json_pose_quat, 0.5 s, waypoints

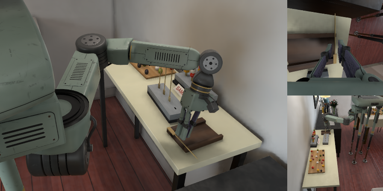R 626 82 55, -29 -8 -95, -96 0 29, 17. Base. Camera 182 -425 598, 41 74 -53, 88 -47 4
{"arm": {"position": [0.626, 0.082, 0.055], "rotation": [0.133, 0.702, -0.695, -0.078], "gripper": 0.017}, "base": [0.000, 0.000, 0.000]}

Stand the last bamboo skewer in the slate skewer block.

{"arm": {"position": [0.618, 0.082, 0.032], "rotation": [0.104, 0.698, -0.701, -0.105]}}
